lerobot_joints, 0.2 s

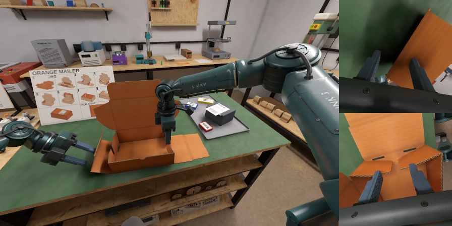R joints 109 24 -119 91 -70 70 -26, 483 -102 84, -2 1 -100, -100 9 2, 51. L joints 87 57 -105 86 -44 60 -158, 483 212 50, -4 -70 -72, 23 -70 67, 54. Torso joints 405. Base. Camera 112 -20 470, 79 -20 -57, -24 -97 0
{"right_j1.pos": 109.3, "right_j2.pos": 24.0, "right_j3.pos": -118.8, "right_j4.pos": 90.9, "right_j5.pos": -69.9, "right_j6.pos": 70.2, "right_j7.pos": -26.1, "right_grip.pos": 46, "left_j1.pos": 87.4, "left_j2.pos": 57.4, "left_j3.pos": -104.8, "left_j4.pos": 86.5, "left_j5.pos": -43.9, "left_j6.pos": 59.6, "left_j7.pos": -157.9, "left_grip.pos": 49, "t1.pos": 404.9, "forward.pos": 0.0, "left.pos": 0.0, "turn_left.pos": 0.0}

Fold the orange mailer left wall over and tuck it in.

{"right_j1.pos": 107.7, "right_j2.pos": 23.9, "right_j3.pos": -119.8, "right_j4.pos": 90.3, "right_j5.pos": -70.4, "right_j6.pos": 69.5, "right_j7.pos": -26.6, "right_grip.pos": 49, "left_j1.pos": 87.8, "left_j2.pos": 56.6, "left_j3.pos": -104.8, "left_j4.pos": 86.6, "left_j5.pos": -44.1, "left_j6.pos": 59.6, "left_j7.pos": -156.8, "left_grip.pos": 49, "t1.pos": 404.0, "forward.pos": -0.1, "left.pos": 0.0, "turn_left.pos": 0.0}
